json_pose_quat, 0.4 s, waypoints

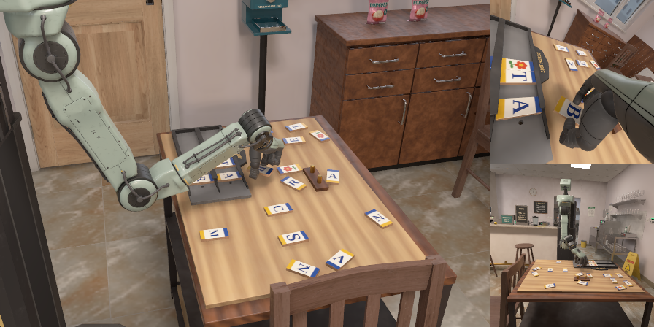R 546 286 61, -6 6 -100, 46 89 3, 19, tips 23 30 129, 23 81 130, 8 54 76, -14 51 68. Base. Camera 470 -1107 944, 2 85 -52, 100 -1 1
{"arm": {"position": [0.546, 0.286, 0.061], "rotation": [0.034, -0.236, -0.971, -0.021], "gripper": 0.019, "thumb": [0.023, 0.030, 0.129], "index": [0.023, 0.081, 0.130], "middle": [0.008, 0.054, 0.076], "ring": [-0.014, 0.051, 0.068]}, "base": [0.000, 0.000, 0.000]}

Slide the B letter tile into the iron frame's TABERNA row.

{"arm": {"position": [0.491, 0.241, 0.055], "rotation": [0.044, 0.021, -0.999, -0.008], "gripper": 0.003, "thumb": [0.021, 0.035, 0.127], "index": [0.024, 0.074, 0.128]}}
